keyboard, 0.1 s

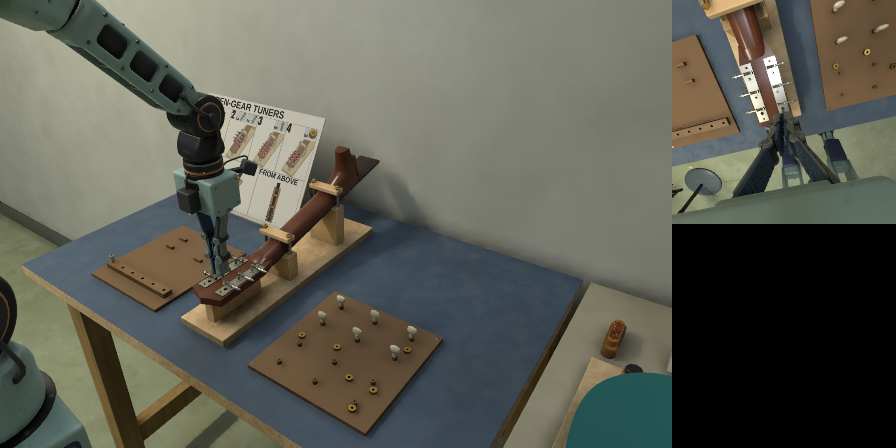R -221 531 795, 0 100 1, 81 1 -59, 2. Base. Camera 672, -1 50 87, 100 2 0

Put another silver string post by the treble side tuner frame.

> f4 x2
